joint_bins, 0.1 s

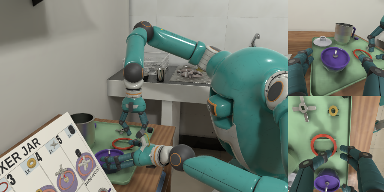R joints 132 50 -106 105 -71 65 102, 468 -63 66, 0 1 -100, -88 47 0, 19, tips 0 -19 145, 12 18 146, -12 18 146. L joints 49 64 -37 119 -132 18 -69, 549 87 77, 61 -75 -26, -76 -64 7, 118, tips 0 68 146, 12 -67 147, -12 -67 147. Torso joints 406. Base. Camera 669 868 533, -24 -92 -32, -97 25 0

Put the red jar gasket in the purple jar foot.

128 128 128 128 128 128 128 39 128 128 128 128 128 128 128 128 128 131 120 124 120 125 127 125 239 128 128 128 128 128 128 128 128 128 128 128 128 128
